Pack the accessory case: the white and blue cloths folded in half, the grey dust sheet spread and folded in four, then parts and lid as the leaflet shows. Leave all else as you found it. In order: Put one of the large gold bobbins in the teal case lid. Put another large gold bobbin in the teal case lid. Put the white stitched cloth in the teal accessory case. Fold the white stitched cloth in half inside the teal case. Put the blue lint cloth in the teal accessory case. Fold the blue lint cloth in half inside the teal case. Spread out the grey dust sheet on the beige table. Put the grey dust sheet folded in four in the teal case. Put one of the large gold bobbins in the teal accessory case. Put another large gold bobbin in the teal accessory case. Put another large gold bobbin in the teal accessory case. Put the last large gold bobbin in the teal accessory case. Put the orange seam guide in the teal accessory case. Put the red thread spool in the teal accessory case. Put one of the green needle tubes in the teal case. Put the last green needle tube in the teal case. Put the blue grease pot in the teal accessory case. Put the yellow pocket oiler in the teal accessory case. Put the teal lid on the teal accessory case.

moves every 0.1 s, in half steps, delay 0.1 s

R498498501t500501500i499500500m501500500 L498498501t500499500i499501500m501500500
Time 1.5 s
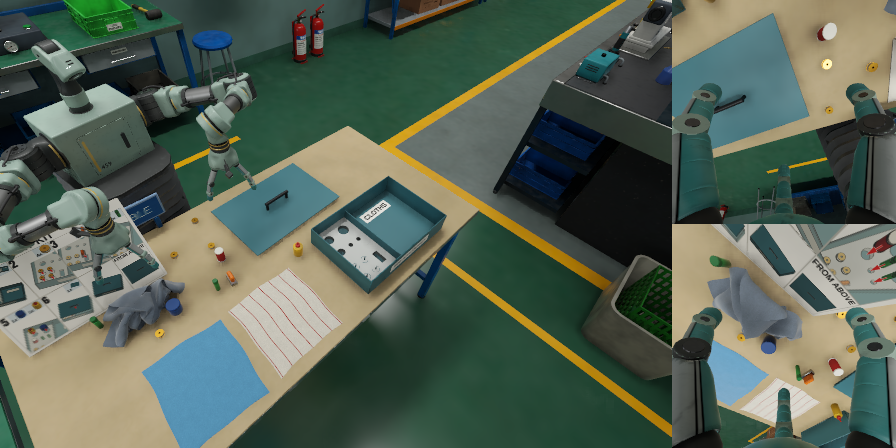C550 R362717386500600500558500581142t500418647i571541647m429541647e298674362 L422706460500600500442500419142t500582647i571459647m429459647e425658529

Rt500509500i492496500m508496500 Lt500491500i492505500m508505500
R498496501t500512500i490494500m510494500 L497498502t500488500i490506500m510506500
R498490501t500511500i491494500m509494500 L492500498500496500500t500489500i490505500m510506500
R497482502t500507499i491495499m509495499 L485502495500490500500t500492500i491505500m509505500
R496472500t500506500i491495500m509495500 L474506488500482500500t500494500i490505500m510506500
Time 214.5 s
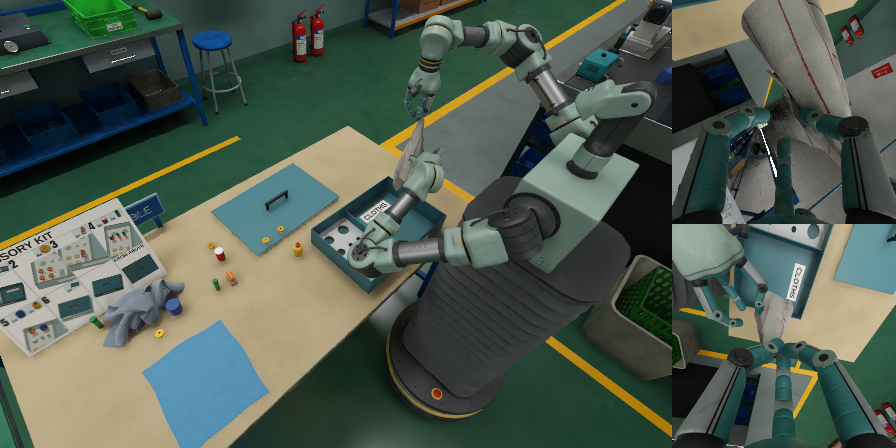C550 R573652492500600500451500587000t500492648i502504645m493503648e641603509 L590686480527542586405500530039t500528647i523487646m476486646e535697383

L514506496
L513508494
L513510494
L511508495
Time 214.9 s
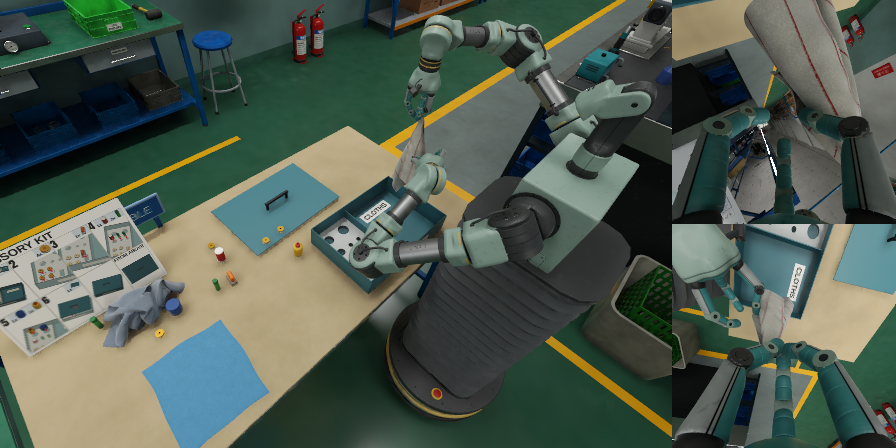C550 R573652492500600500451500587000t500492648i502504645m493503648e641603509 L592688479527542586405500530039t500528647i523487646m476486646e536698383

L511506495
L508504495
L507502496
hold
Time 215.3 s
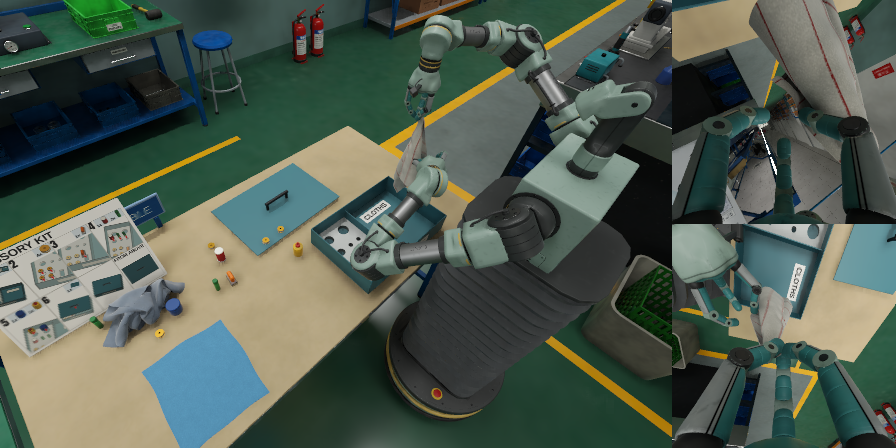C550 R573652492500600500451500587000t500492648i502504645m493503648e641603509 L593689479527542586405500530039t500528647i523487646m476486646e537700383

hold
hold
hold
hold
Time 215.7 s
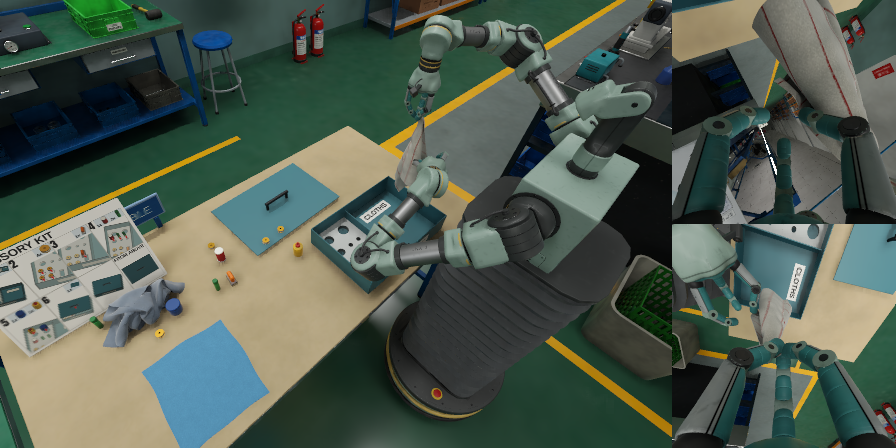C550 R573652492500600500451500587000t500492648i502504645m493503648e641603509 L593690478527542586405500530039t500528647i523487646m476486646e538700383

hold
hold
hold
hold
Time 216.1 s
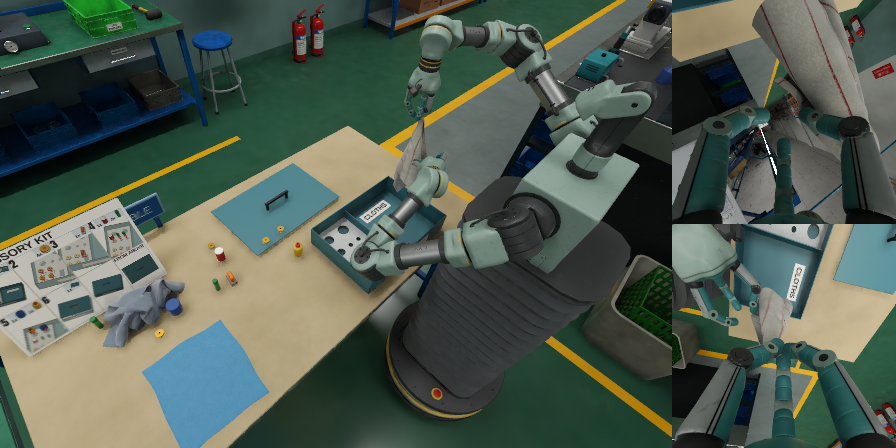C550 R573652492500600500451500587000t500492648i502504645m493503648e641603509 L593689478527542586405500530039t500528647i523487646m476486646e538700383

hold
hold
hold
hold
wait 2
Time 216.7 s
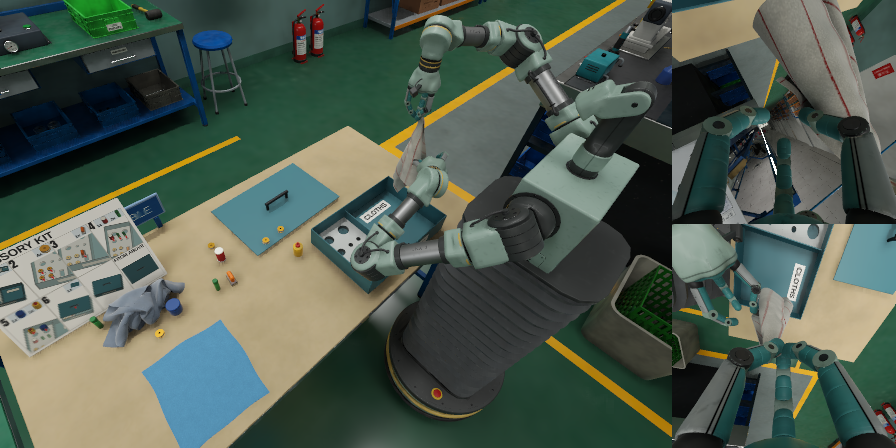C550 R573652492500600500451500587000t500492648i502504645m493503648e641603509 L593689478527542586405500530039t500528647i523487646m476486646e538700383

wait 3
L503498501
L499498503e494494499
L496496505
L492494505
L488492508
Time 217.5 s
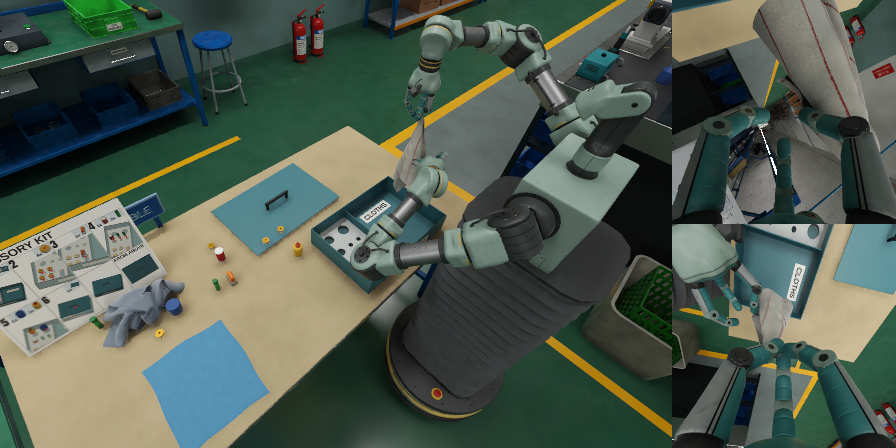C550 R573652492500600500451500587000t500492648i502504645m493503648e641603509 L593690479527542586405500530039t500528647i523487646m476486646e537700383

L486492511
L486494511
L486496511
L486498511
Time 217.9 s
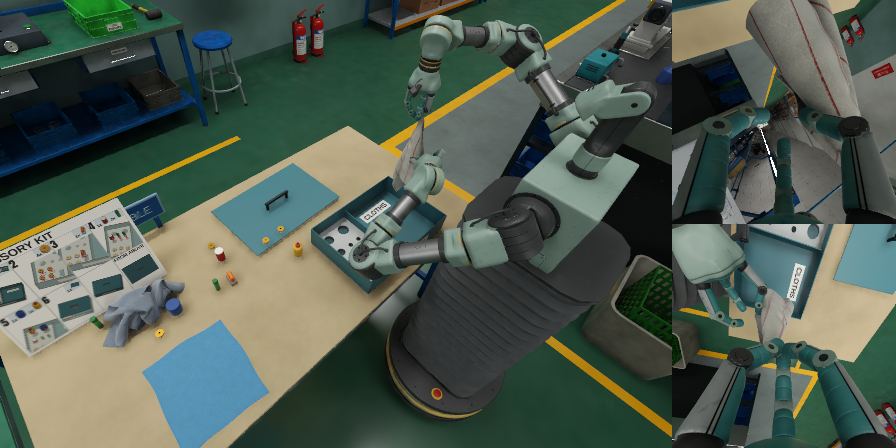C550 R573652492500600500451500587000t500492648i502504645m493503648e641603509 L590689481527542586405500530039t500528647i523487646m476486646e536698383

L488502510
L490506511
L492508510
L492508510
